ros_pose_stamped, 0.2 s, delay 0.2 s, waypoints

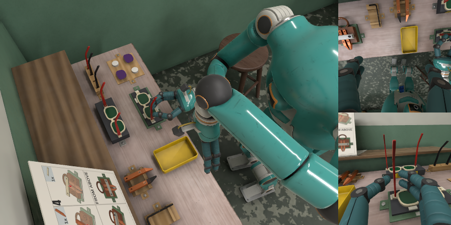R 560 -119 78, 99 1 -12, 1 -100 1, 16, tips 0 -17 145, 12 16 146, -12 16 147. L 494 117 243, 0 0 -100, 0 -100 0, 126, tips 0 75 145, 12 -74 147, -12 -74 147. Base. Camera 677 396 934, -16 -49 -86, -95 31 0
right_pose: {position: {x: 0.5597, y: -0.1192, z: 0.0784}, orientation: {x: 0.747, y: 0.009, z: 0.665, w: 0.001}}
right_gripper: {position: 0.0160}
right_thumb: {thumb_x: 0.0000, thumb_y: -0.0171, thumb_z: 0.1455}
right_index: {index_x: 0.0115, index_y: 0.0159, index_z: 0.1464}
right_middle: {middle_x: -0.0115, middle_y: 0.0161, middle_z: 0.1469}
left_pose: {position: {x: 0.4938, y: 0.1165, z: 0.2429}, orientation: {x: 1.000, y: 0.000, z: 0.000, w: 0.000}}
left_gripper: {position: 0.1261}
left_thumb: {thumb_x: 0.0000, thumb_y: 0.0751, thumb_z: 0.1454}
left_index: {index_x: 0.0115, index_y: -0.0740, index_z: 0.1466}
left_middle: {middle_x: -0.0115, middle_y: -0.0740, middle_z: 0.1466}
base: {forward: 0.0000, left: 0.0000, turn_left: 0.000}

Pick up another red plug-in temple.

right_pose: {position: {x: 0.5539, y: -0.1698, z: 0.0784}, orientation: {x: 0.747, y: 0.008, z: 0.664, w: 0.001}}
right_gripper: {position: 0.0164}
right_thumb: {thumb_x: 0.0000, thumb_y: -0.0170, thumb_z: 0.1455}
right_index: {index_x: 0.0115, index_y: 0.0162, index_z: 0.1464}
right_middle: {middle_x: -0.0115, middle_y: 0.0162, middle_z: 0.1468}
left_pose: {position: {x: 0.4935, y: 0.1164, z: 0.2428}, orientation: {x: 1.000, y: 0.000, z: 0.000, w: 0.000}}
base: {forward: 0.0005, left: 0.0002, turn_left: 0.000}
